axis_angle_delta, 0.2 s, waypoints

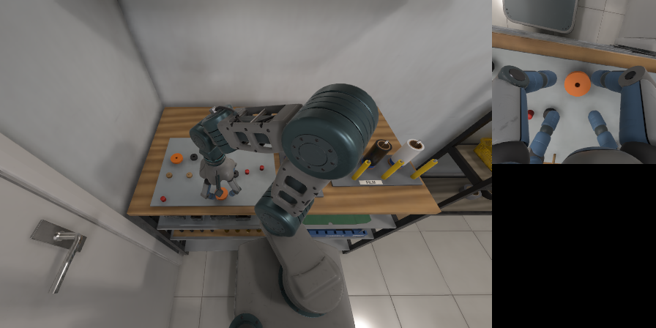R 337 263 86, 0 -1 -100, 55 83 -1, 73, tips 0 -46 157, 46 0 158, 0 46 158, -46 0 158. Base. Head 2 55. Camera 12 167 686, 57 2 -82, 3 -100 0

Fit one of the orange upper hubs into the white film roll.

position: -0.2 0.7 -0.4; rotation: 0.96 0.08 -0.28 0.6; gripper: 7.3; thumb: 0.0 -0.1 0.1; index: 0.1 0.0 0.0; middle: 0.0 0.0 0.0; ring: -0.1 0.0 0.0
base: 0.0 0.0 0.0
